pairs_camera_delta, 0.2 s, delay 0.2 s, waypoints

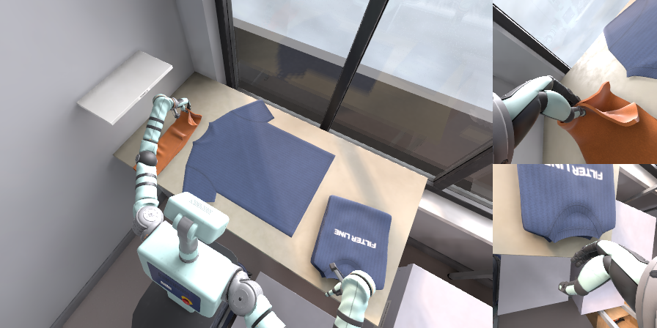R 313 468 895, -51 61 61, 80 10 59, 43, tips 13 12 104, 18 67 105, 3 67 105. L -325 -302 1378, 11 35 93, -56 79 -23, 1, tips 13 -30 105, 18 -44 106, 4 -43 104. Base. Camera 1151, -3 -46 -89

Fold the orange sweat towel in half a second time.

R: position x=+0 y=-1 z=+0 rotation rx=+0.1 ry=+0.4 rz=-0.4 grip=-1 thumb thumb_x=+0 thumb_y=+0 thumb_z=+0 middle middle_x=+0 middle_y=+0 middle_z=+0 | L: position x=+0 y=+0 z=+0 rotation rx=+0.4 ry=+0.2 rz=-0.1 grip=-1 thumb thumb_x=+6 thumb_y=-40 thumb_z=-25 index index_x=-3 index_y=+28 index_z=-16 middle middle_x=+0 middle_y=+12 middle_z=-7 | base forward=+0 left=+0 turn_left=+0.0
